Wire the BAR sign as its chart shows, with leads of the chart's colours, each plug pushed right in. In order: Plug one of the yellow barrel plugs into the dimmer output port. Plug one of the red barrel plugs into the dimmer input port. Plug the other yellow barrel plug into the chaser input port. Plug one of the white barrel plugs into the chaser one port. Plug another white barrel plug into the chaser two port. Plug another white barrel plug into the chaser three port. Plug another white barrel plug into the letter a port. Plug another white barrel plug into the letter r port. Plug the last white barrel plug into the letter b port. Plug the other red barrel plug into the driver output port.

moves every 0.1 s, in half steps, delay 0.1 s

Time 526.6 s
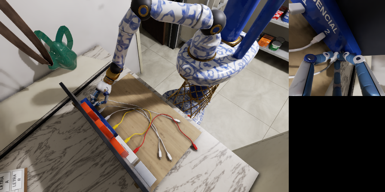C558 R414676352440556443420463547017t500480645i510506643m484510646e492572406

Ri506503503m498501501
Rt500501501i504502502
R502498501i504502501
R505494504i505503501m499500500
R510484509
R524472511500498500500
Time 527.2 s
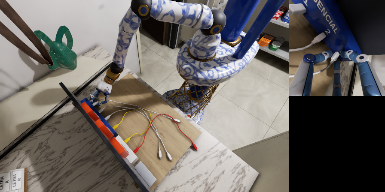C558 R415676352440556443420463547027t500478647i518510646m482511647e492571406

R544464506500494500500i500500501
R562468486500488500500i499499500
R576484459502482501500
R586498439502476501500e513478468
R589504434502476501500
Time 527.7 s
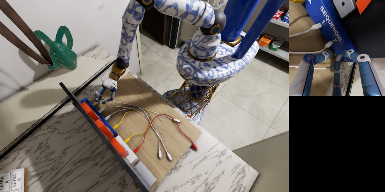C558 R428669350445556439417462541028t500478647i519511647m481511647e496561406

R591504434500476500500
R589502436500476500500
R589502436502476501500
R589502436502476501500
R589502436502476501500
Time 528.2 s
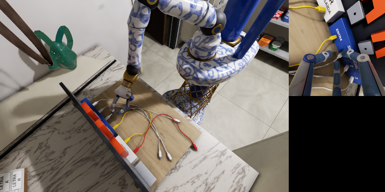C558 R452669332458557429411461521028t500478647i519511647m481511647e499558397

R589502436500476500500
R589502436500476500500e514496458
R589502436502476501500e517498455
R589502436502476501500e518498457
R589502436502476501500e518500457
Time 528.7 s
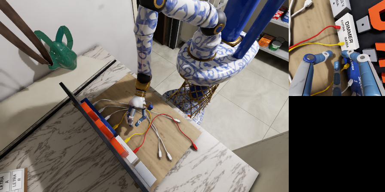C558 R477670315474557422409459501028t500478647i519511647m481511647e503556386

R586502437502476501500e518502457
R588504438502474501500e521504454
R581512442500474500500e513514460
R566524450500474500500
R547532465501476498500
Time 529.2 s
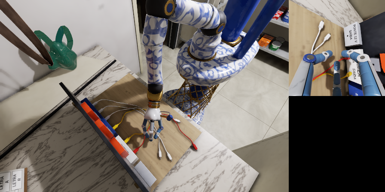C558 R500672298492558419411459479028t500478647i519511647m481511647e508558374

R529528479501482498500
R513518489500490500500
R505508497
hold
hold
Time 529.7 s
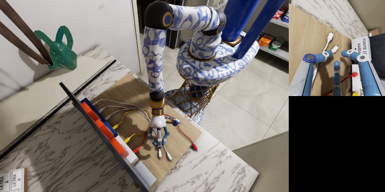C558 R508678292503558419415459468028t500478647i519511647m481511647e507564371

hold
R500502492500498500500
R499504483
R500506471500498500500
R501510461500498500500
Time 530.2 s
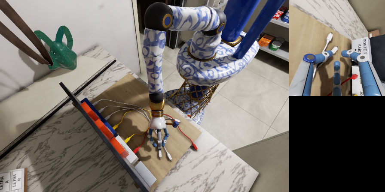C558 R508678289504559419415459467028t500478647i519511647m481511647e507565370

R499518466500498500500
R500522479
R501522490
R501518496
R498510499
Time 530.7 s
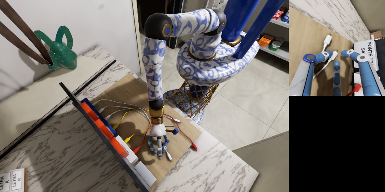C558 R508683283505559419415459466028t500478647i519511647m481511647e506571366

hold
R500502500
hold
Rt500503500i498499500m502499500
R502504501500496500500t500508500i493496500m507496500
R502506501500494500500t500505500i496498500m504498500
Rt500505498i493496497m507496497
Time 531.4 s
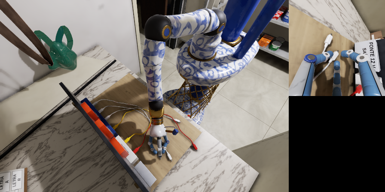C558 R508684283506558419416459465022t500482647i517510647m483510647e506573366

R500502500t500511495i486492492m514492492
Rt500516492i480488488m520488488
R498498501t500510495i490494495m512492493
R495488505500504500500t500507497i497498499m509492495
R490476507500508500500t500508496i496498498m511491493
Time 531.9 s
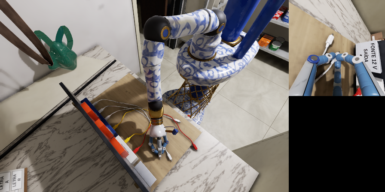C558 R509685283507558419416459464005t500488645i505503641m489509645e505573367

R480458511499514502500
R470442517499520502500
R460436524501528504500
R450438530498532506500t500509495i495497497m512490492e537434502
R445450534498534508500t500511494i493496495m514489491e536446498
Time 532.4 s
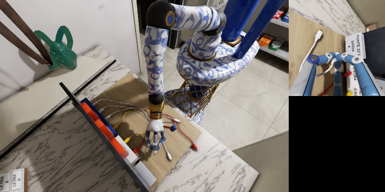C558 R501673287493558419412458477005t500488645i505502642m489509645e509561369

R442460536499536512500t500512493i492495494m516488489e533460495
R442466536499536512500t500513493i491495494e529468492
R442468536499536512500e527474491
R442468536498538514500m516487489
R442468538498538514500
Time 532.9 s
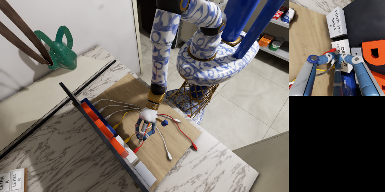C558 R485662297463555425414450506004t500488645i504502641m490509645e517550368

R438470537499536512500
R433474537499536512500
R433482533501532511500
R436490528502528507500
R451496519503520505500
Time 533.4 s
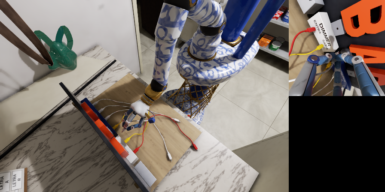C558 R468655307436549441425442532004t500488645i504502641m490509645e522547367

R467498514503512505500
R484500506501506502500t500510495i494497497m514489491
Rt500508496i497499498m511491493
hold
hold
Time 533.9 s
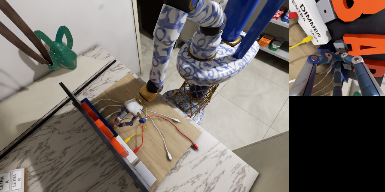C558 R459654311429548449431439539004t500488645i504502641m490509645e522548366

hold
hold
hold
hold
hold
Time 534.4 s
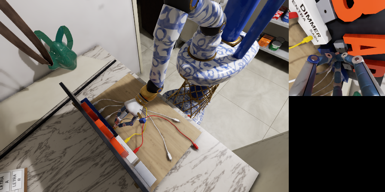C558 R460654311429548449431439539004t500488645i504502641m490509645e522548365

hold
hold
hold
R497500497
R491502493
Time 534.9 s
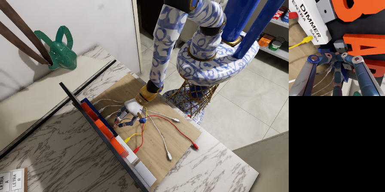C558 R459654311429548449431439539004t500488645i504502641m490509645e522548365

R488502490
R488502490
R490502493
R491502495
R493502496
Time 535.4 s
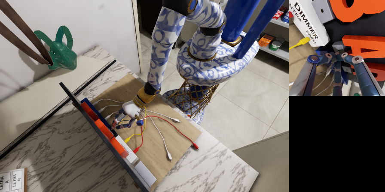C558 R457655309429548449431439539004t500488645i504502641m490509645e521549365

R495502496
R495500496
R493498494t500510495i496497498m513489491
Rt500511494i494496497m515488490
Rt500513493i492495495m517487488
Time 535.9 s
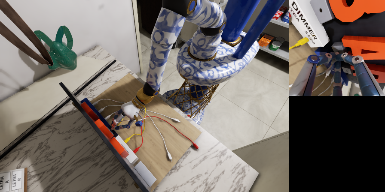C558 R456655308429549449431439539004t500488645i504502641m490509645e521550365

hold
hold
R493500496490500491500
R491500495480500482500
R487500494475500478500i493496496
R487500494475500476500
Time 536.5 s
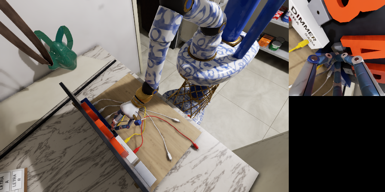C558 R455655308432549446427447543004t500488645i504502641m489509645e518550368

R487500494475498476500
R486502492475498476500
R486502492475500476500
R484502489477500479500
R490502493485498487500
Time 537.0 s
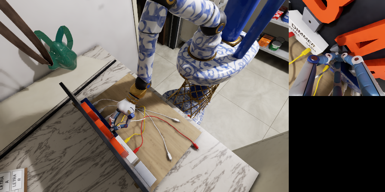C558 R454655307442550435419474552004t500488645i503502641m489509645e508552381

Ri495496497
hold
R492502492498500499500
hold
R494502492
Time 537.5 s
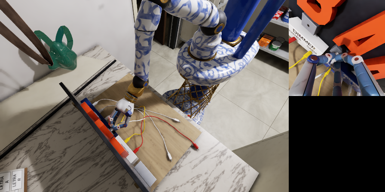C558 R454655307446549432417482553003t500488645i503502640m489508645e505553385

R497502495
R500500500
hold
hold
Rt500510495i496497498m513491492
